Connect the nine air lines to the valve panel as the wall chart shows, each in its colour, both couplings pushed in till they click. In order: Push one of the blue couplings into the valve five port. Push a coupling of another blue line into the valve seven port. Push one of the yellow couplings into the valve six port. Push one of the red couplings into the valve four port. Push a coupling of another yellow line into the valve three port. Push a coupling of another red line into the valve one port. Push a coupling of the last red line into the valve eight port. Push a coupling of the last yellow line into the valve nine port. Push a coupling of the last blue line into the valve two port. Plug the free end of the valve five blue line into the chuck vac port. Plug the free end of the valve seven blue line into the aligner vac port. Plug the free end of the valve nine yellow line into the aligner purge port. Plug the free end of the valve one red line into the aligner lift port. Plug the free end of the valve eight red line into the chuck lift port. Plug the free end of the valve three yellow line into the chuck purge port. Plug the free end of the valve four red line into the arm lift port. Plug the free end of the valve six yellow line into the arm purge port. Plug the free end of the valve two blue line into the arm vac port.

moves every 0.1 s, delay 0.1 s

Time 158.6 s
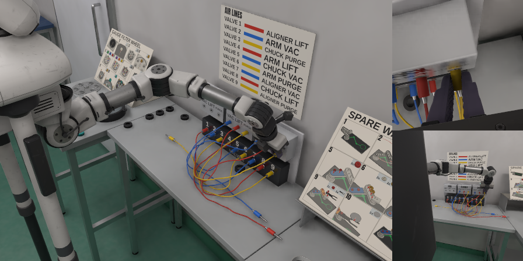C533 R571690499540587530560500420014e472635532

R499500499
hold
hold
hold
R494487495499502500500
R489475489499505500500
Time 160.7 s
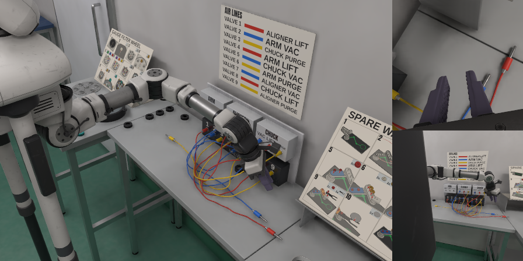C533 R559701468548587487473500404023e467644540

R494515480500518500500
R494515480500518500500
R494515480499518500500
R494515481499518500500
R494515481500518500500
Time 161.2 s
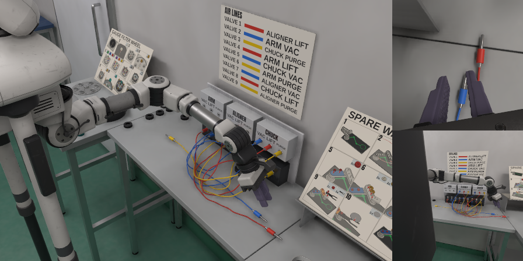C533 R556709457541586471442500418023e468651539

R494512484500515500500
R496510488500511500500
R498505493500506500500
hold
hold
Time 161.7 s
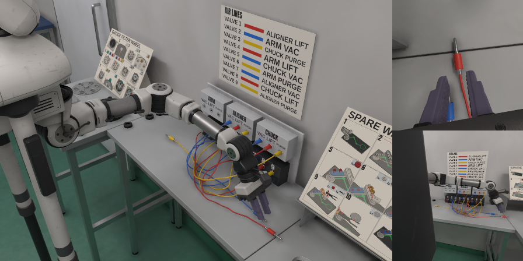C533 R553714451535586463427500432023e469655537

hold
R506506493500501501497
R512512487500502501500
R513515486
R510514490
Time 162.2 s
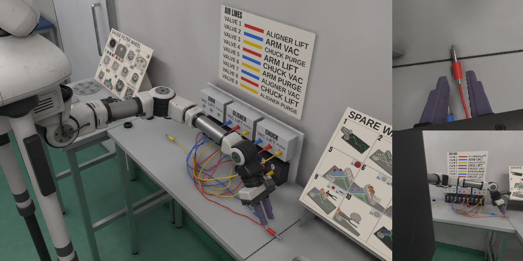C533 R556718447533587463426499433021e472656533

R505514495
R502514499
R500514500
R500513500
R500508500
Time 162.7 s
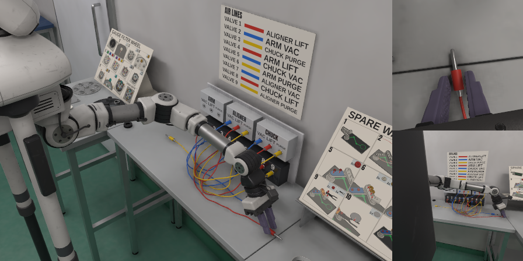C533 R558725445533587463426500433020e473660529

R500503500500501500500
hold
R500503500500500500480
hold
hold
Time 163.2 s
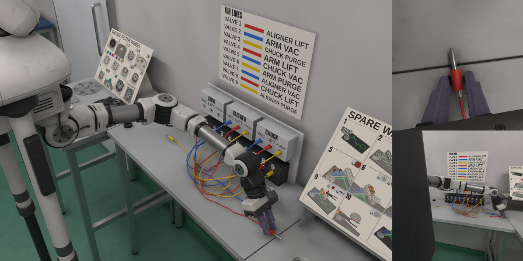C533 R558726445533586462425500433020e473661529

hold
hold
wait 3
R501486500500498501500
R501468502500496501500
R502452507501493500500
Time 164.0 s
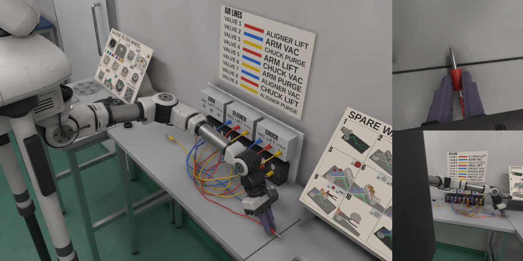C533 R559722445533587463427499432013e473660530

R503446512500490500500
R504445518500487500500
R503448523500485500500
R499453530500483500500
R493460537500481500500
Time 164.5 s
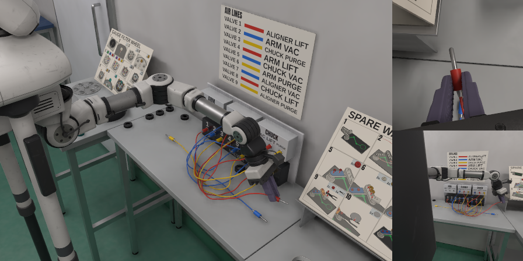C533 R560695454541587472443500418013e471644534

R485471544500482500500
R478484549500483500500
R474493551500483500500
R473498550500484500500
R472499550500484501500
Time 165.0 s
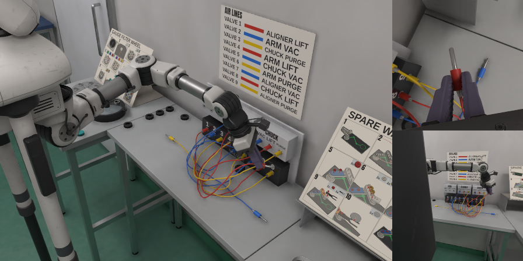C533 R550684479549586486473500404013e458633549

R472500551500484501500
R472500551501485500500
R471500551501485500500
R471499551500484501500
R471499551500484501500
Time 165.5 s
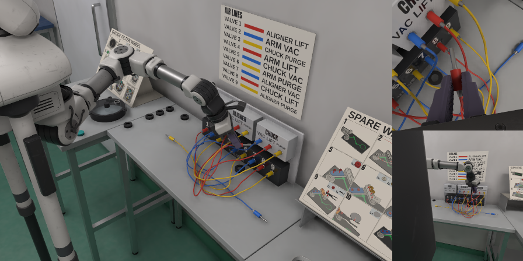C533 R536684507550586501502500400013e437629562

R471500551500484500500
R471500551500485500500
R471499551500485500500
R471499550500484500500
R471500550500484501500
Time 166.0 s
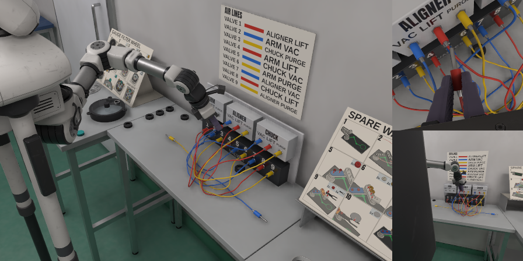C533 R521683534548586515530499405013e415628570

R471500551501484501500e465494502
R472503551501484500500e467496501
R475508549500485500500
R484516539500488500500
R494521527500492500500
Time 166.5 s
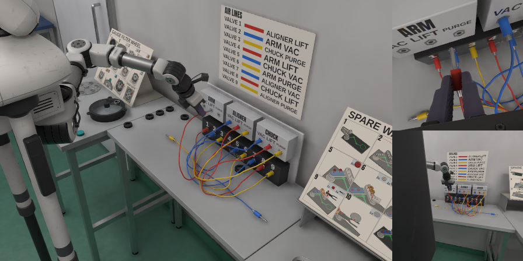C533 R508685561542587528556500417013e397627571

R499515514501496500500
hold
hold
R500500499
hold
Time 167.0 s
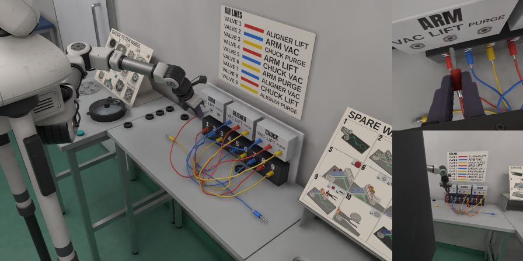C533 R507691566540586530560500420013e396630572

hold
R501500499499500501500
R504501500
R507501504
R510500508
R511500509
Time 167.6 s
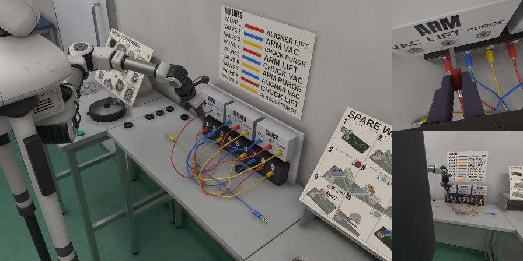C533 R510691568539587530560500420013e399630572

R511500509
R514501511
R514502510
R512502509
R512502509
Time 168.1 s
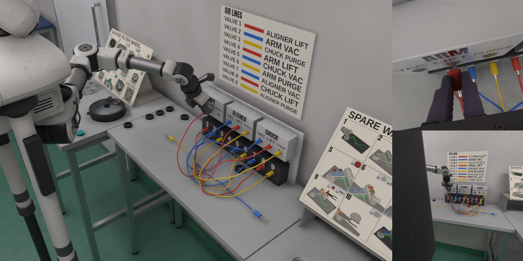C533 R514690571539587530560500420013e402631572

R510502507
hold
hold
R502501501
R500501499
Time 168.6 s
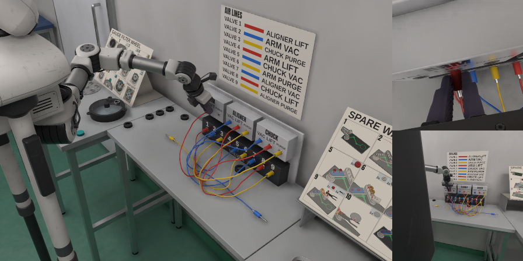C533 R516690572539587530560500420013e404631572

R499501499
hold
R500501499
hold
R500501499500500500514
R500501499500500500510
hold
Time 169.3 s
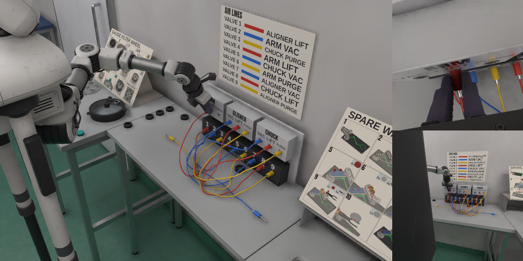C533 R516690572540587530560500420013e403631572

hold
hold
hold
hold
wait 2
R493486495500498500500
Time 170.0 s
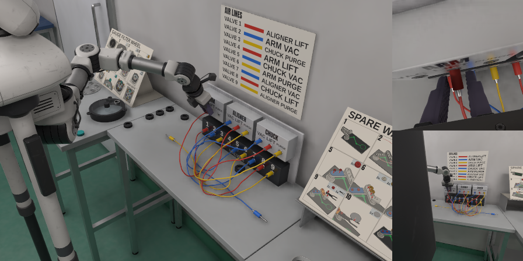C533 R516691572540587530560500420023e403632572

R486474491500494500500
R480475492500489500500
R478485495500484500500
R478496498500482501500
R479501499500482501500
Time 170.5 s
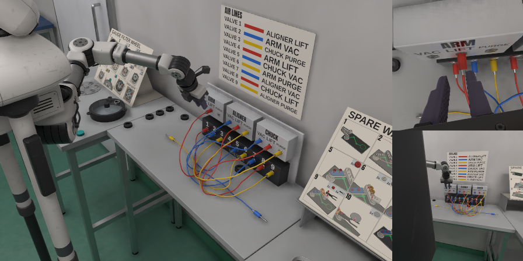C533 R508682569535587536572500430023e399625571

R480504500500481500500
R480506500500481500500
R482508500500481500500
R483510500500482500500
R486511501500482501500
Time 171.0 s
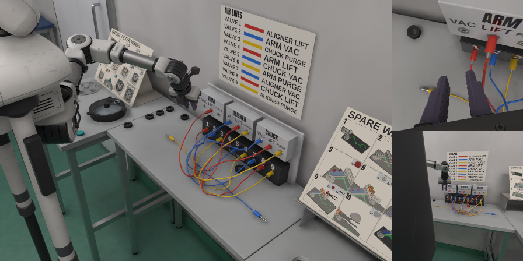C533 R497684569521587545591500459023e399622570

R487513501500481501500
R489516501500481500500
R490518501500482500500
R492518501500482500500
R492518501500481500500
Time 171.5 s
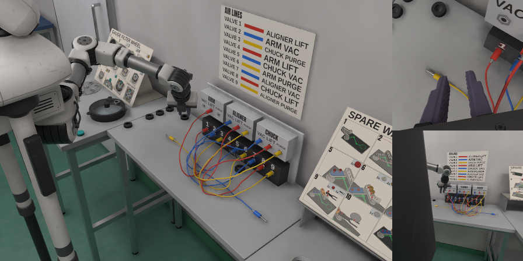C533 R490692570503587550600500495023e405625570

R492519501500481501500
R492519501500482501500
R493519500500482500500
R492519501500482500500
R492519501500482500500
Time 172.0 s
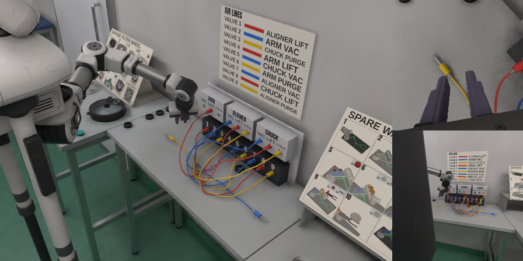C533 R486703571486587548596500529023e411631571

R492519500500481500500
R493519500500481500500
R493518500500482500500
R494515500501485500500
R495512500500489500500
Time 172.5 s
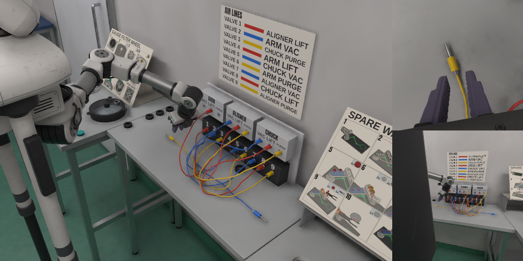C533 R482712571471587540581500559023e415638572

R497507499500494500500
hold
R500500500
hold
R499501502500500500497
R493507509500499500500
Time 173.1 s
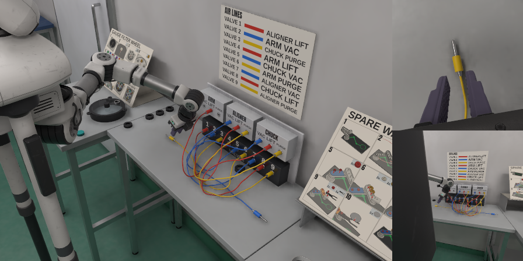C533 R481715571468587538576500565023e415640572

R487514516
R489518514
R494518507
R498518502
R500517500
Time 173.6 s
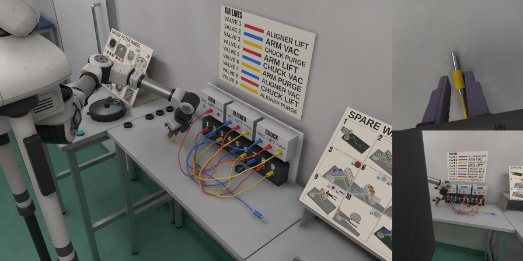C533 R477723577467587538575500566020e412644573

R500511500
hold
hold
R500501500499500500481
hold
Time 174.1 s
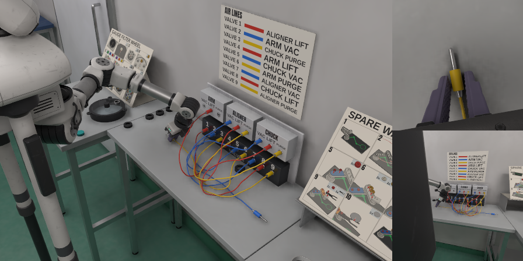C533 R477726577467587538575500566020e412645573

hold
hold
hold
hold
hold
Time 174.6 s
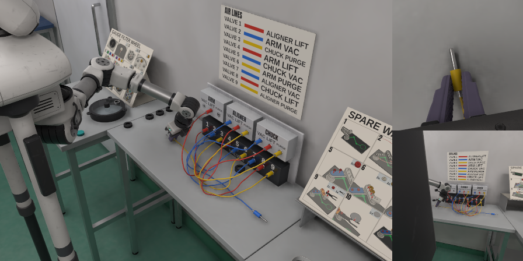C533 R477726577467587537575500566013e412645573

hold
hold
hold
R500485500500503501500
R501470500500508501500
R503460500500513500500
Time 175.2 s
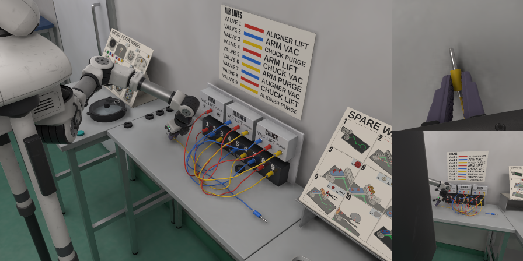C533 R477722577468587539577500563013e412644573

R505461500500516500500
R507467499500518500500
R508473499500518500500
R509476499500518500500
R509476499500518500500
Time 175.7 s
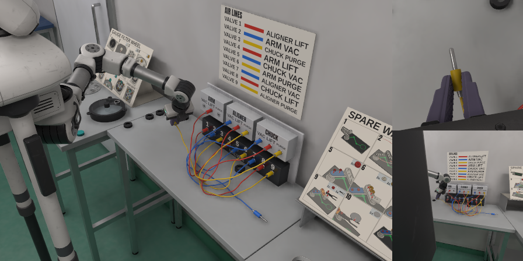C533 R481703576483587547594500534013e406629572

R509476498500518500500
R509477498500518500500
R510478497500519500500
R510479496500519500500
R512482494500518500500
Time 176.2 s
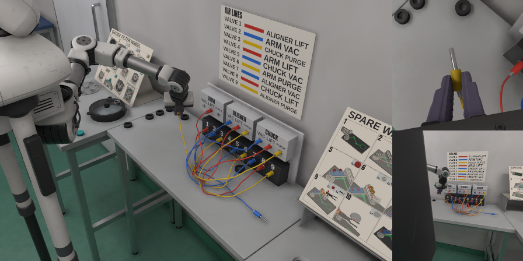C533 R485692575498587550600500503013e402623570

R514484493500518500500
R515487492500518499500
R516489491500518499500
R518492489500519500500
R520494487500519500500
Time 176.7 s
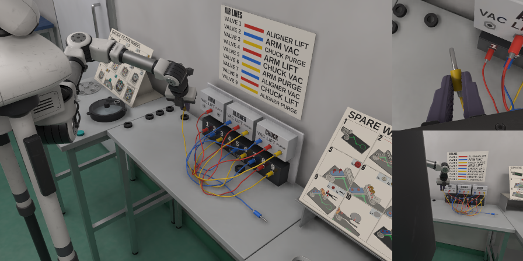C533 R494684569517586548594500467013e399620569

R521497485500518500500
R522498484499518500500
R522498484499518500500
R522500484500518499500
R522506486500519499500
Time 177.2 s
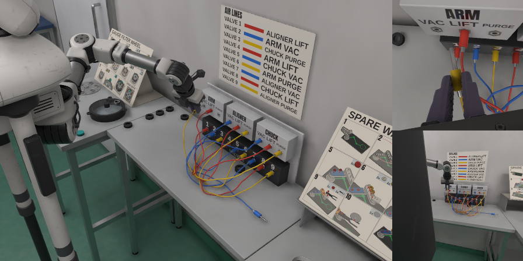C533 R505683561531587539578500437013e402622570

R522512488500518500500
R519517493500515500500
R515518496500512500500
R508511498
R502504499500502499500
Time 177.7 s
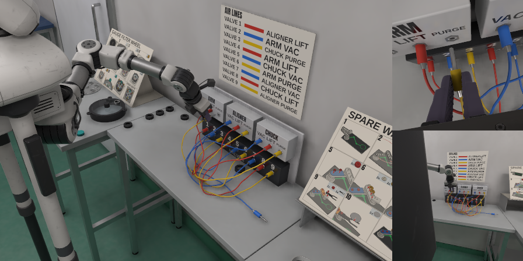C533 R514690557539587530561500420013e406627571

hold
R500499501500500500500
hold
R500500500
hold
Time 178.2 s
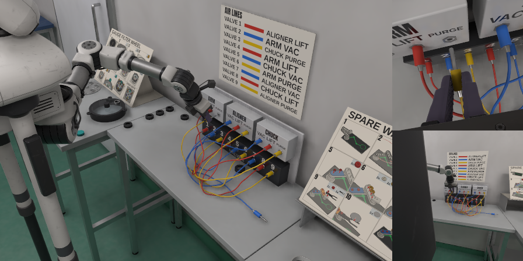C533 R514690557540586530560500420013e406628571

R501500500
R503500501
R506501504
R509501507
R511500508
R511500508
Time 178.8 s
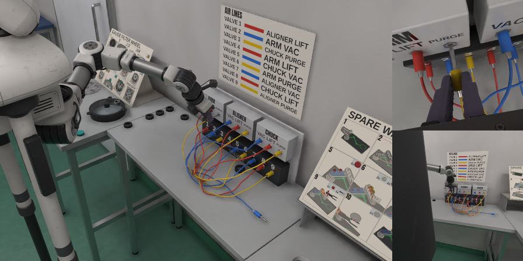C533 R516691559540587530560500420013e408629571

R511500508
R511500509
R513500510
R513500510
R511501509
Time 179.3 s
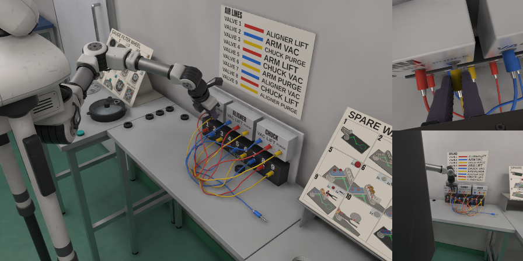C533 R522690562539587530560500420013e413630571

hold
hold
R502501501
R499501499
hold
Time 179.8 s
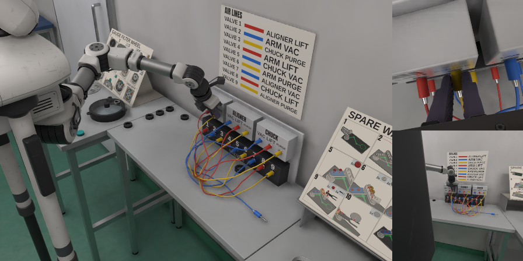C533 R523690563539587530560500420013e413630571

R499500499
hold
hold
R499500499500500500515
R499500499500500500510
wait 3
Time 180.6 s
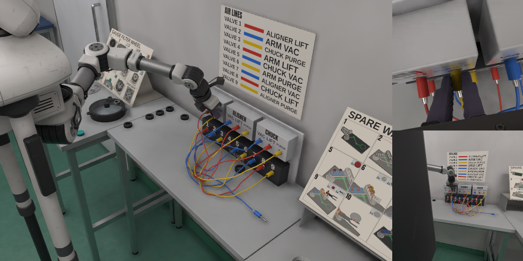C533 R523691563540587530560500420015e412630571

hold
hold
hold
R494485493500502500500
R491472485500504500500
R498474471500510500500
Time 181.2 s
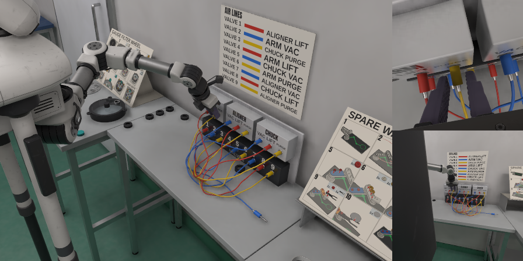C533 R520685560541587529558500419023e410627570

R510486459500516500500
R518496453500519500500
R522500452499520500500
R522502452499520500500
R521502453500519500500
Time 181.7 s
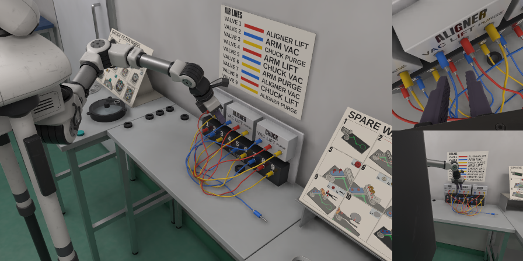C533 R528681536548587514528500404023e418627569

R521502452500519500500
R521502452500520500500
R521502452500520500500
R521502453500520500500
R520503454499520500500
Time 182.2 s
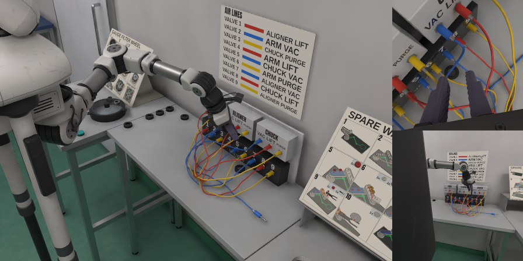C533 R539683510549587497492500400023e434630564

R518505455499520499500
R516510457500519499500
R513514460500519500500
R511519463500520500500
R508523466500520500500
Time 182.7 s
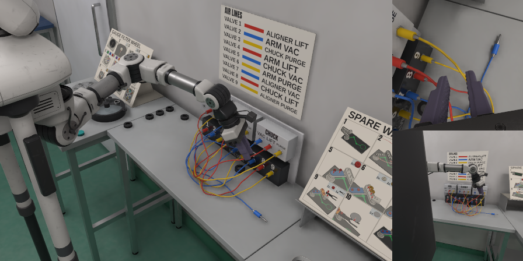C533 R546687490546587480461500408023e446635558

R506528469500520500500
R503532472499519500500
R500538475499519500500
R498540478500519499500
R497536483500517499500
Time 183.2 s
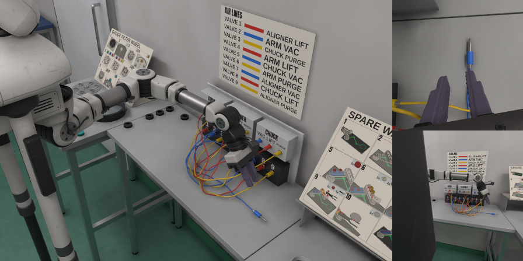C533 R547704474536587465430500428023e455648553

R497529488500513500500
R498517493500507500500
hold
hold
hold
hold
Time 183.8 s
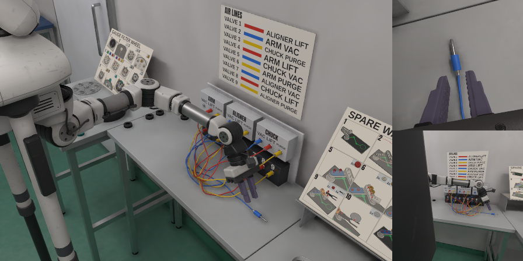C533 R546715470530587460420500440023e457656550

hold
R507505493500500500497
R513511486
R512515485
R509514490
R505514495
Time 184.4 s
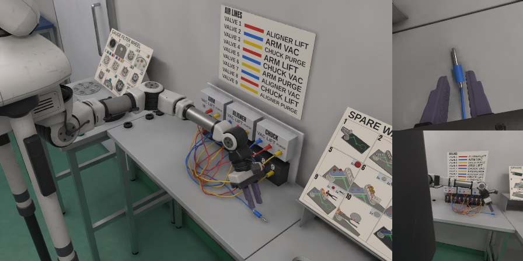C533 R550718466530587460420500440020e461658546

R501514498500500500500
R500514500
R500513500
R500508500
hold
